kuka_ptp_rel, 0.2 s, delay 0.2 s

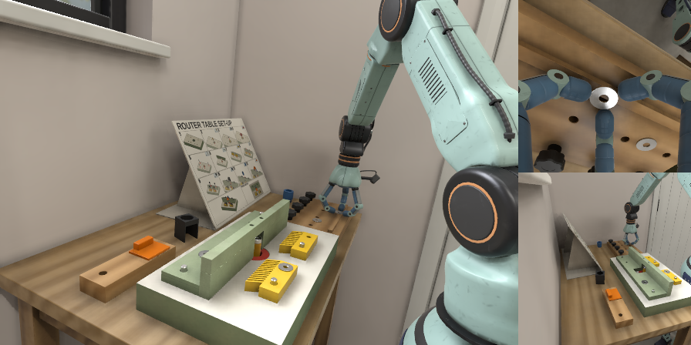R joints 64 28 108 16 40 -160, 187 -427 6, 1 0 -100, 10 99 0, 27, tips 0 -22 132, 19 11 132, -18 11 132. Torso joints 171. Base. Camera 167 481 312, 29 -93 -23, -94 -32 10

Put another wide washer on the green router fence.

GRIP(16.9)
SET_thumb({thumb_x 0.0, thumb_y 2.7, thumb_z 0.0})
SET_index({index_x 0.1, index_y 0.0, index_z 0.5})
SET_middle({middle_x 2.0, middle_y -1.5, middle_z 0.0})
